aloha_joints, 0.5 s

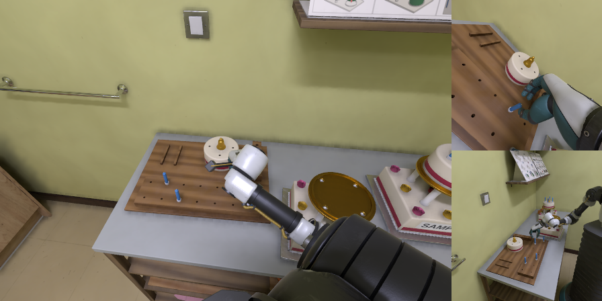R joints -8 33 118 4 -77 48, 406 -407 123, 6 -4 -100, 84 -54 7, 26, tips 15 26 125, 24 68 126, 6 67 125, -10 40 66, -21 39 59. Torso joints 451. Base. Head -41 44. Camera 52 -59 717, 54 -47 -70, -66 -76 0
[-0.143, 0.581, 2.063, 0.068, -1.349, 0.833, 0.27, 0.015, 0.026, 0.125, 0.024, 0.068, 0.126, 0.006, 0.067, 0.125, -0.010, 0.040, 0.066, -0.021, 0.039, 0.059, 0.451, 0.000, 0.000, 0.000, -0.715, 0.766]

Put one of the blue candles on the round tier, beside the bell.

[-0.151, 0.494, 1.959, -0.002, -1.239, 0.794, 0.27, 0.015, 0.026, 0.125, 0.024, 0.068, 0.126, 0.006, 0.067, 0.125, -0.010, 0.040, 0.066, -0.021, 0.039, 0.060, 0.451, 0.000, 0.000, 0.000, -0.714, 0.766]
